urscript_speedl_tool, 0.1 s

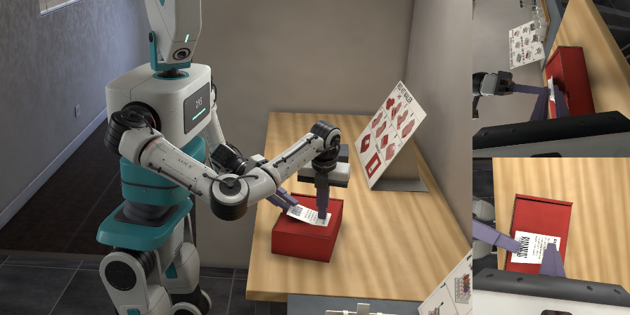R 240 744 1407, 7 97 25, 95 1 -30, 0. L 157 734 1431, 74 32 -59, -32 94 10, 14. Base. Camera 830, 0 38 92, 100 -1 0

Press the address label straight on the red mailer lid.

speedl(in_tool([0.000, 0.000, 0.000, 0.00, 0.00, 0.00]), a=5) # right
rq_move(255) # right
speedl(in_tool([0.000, 0.000, 0.000, 0.00, 0.00, 0.00]), a=5) # left
rq_move(227) # left
set_base([0.000, 0.000, 0.00])
